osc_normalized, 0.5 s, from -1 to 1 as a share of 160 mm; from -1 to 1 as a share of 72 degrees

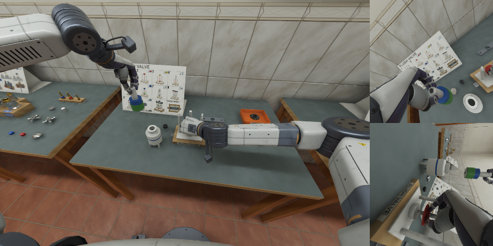R 562 3 88, 79 -5 -61, 8 100 3, 9, tips 14 30 124, 16 63 126, 6 44 67, -10 41 61, -22 40 55. L 556 235 298, 0 0 -100, -100 8 0, 18, tips 15 -28 124, 24 -61 125, 6 -61 125, -10 -43 56, -22 -42 51. Base. Head 3 45. Camera 131 5 541, 71 4 -70, 6 -100 0

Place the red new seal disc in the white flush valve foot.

[0.001, -0.001, -0.140, 0.000, 0.000, 0.000, 0.84, -0.002, -0.031, 0.007, -0.003, 0.036, 0.012, 0.000, 0.000, 0.000, 0.000, 0.000, 0.000, 0.000, 0.000, 0.000, 0.000, 0.000, 0.000, 0.000, 0.000, 0.000, 0.94, 0.000, 0.000, 0.000, 0.000, 0.000, 0.000, 0.000, 0.000, 0.000, 0.000, 0.000, 0.000, 0.000, 0.000, 0.000, 0.000, 0.000, 0.000, 0.000, 0.000]
